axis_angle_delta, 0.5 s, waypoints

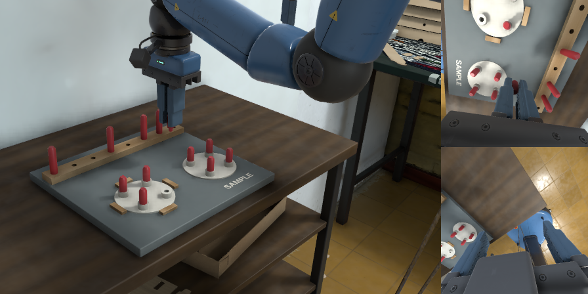R 525 84 239, 0 0 -100, 0 -100 0, 94. L 467 381 110, 1 0 -100, 86 50 0, 11. Base. Camera -366 613 493, 83 -33 -45, -34 -94 5

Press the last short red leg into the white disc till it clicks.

right position: 0.0 0.0 0.0
left position: -10.3 3.4 -2.7; rotation: 0.46 0.89 -0.02 0.3; gripper: 0.0
base: 0.0 0.0 0.0
